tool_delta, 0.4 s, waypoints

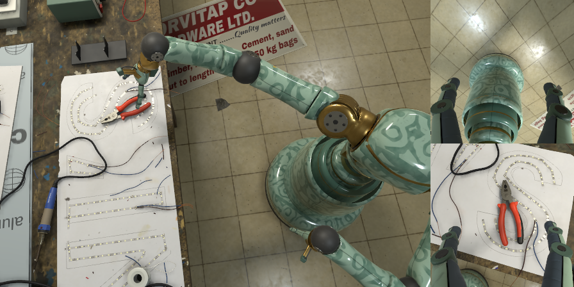R -227 793 397, -51 82 -25, -44 1 90, 83, tips 0 -49 96, 0 49 97. L 271 985 8, 0 100 0, -80 0 60, 83, tips 0 50 96, 0 -49 97. Camera 1676, 0 95 30, 100 0 0

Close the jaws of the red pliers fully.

done
